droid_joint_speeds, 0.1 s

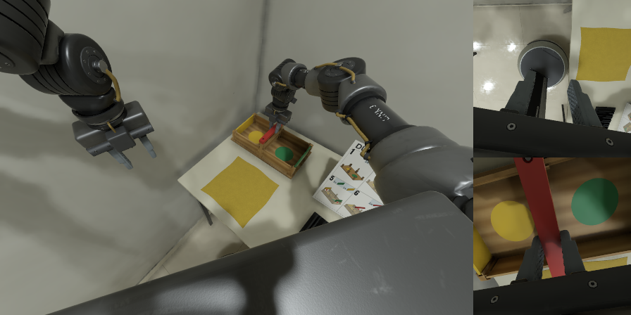R joints 84 22 -117 42 -65 17 -8, 649 -361 137, 0 0 -100, -84 -55 0, 23. L joints 127 20 -104 127 -68 27 36, 398 131 428, 0 0 -100, 32 -95 0, 44. Torso joints 918. Head -16 55. Camera 115 -18 754, 56 -16 -82, -28 -96 0

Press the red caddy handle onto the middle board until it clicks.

[0.00, 0.01, 0.00, 0.01, 0.00, -0.01, 0.00, 1.00, 0.00, 0.00, 0.00, 0.00, 0.00, 0.00, 0.00, 0.60, -0.001, 0.00, 0.00]
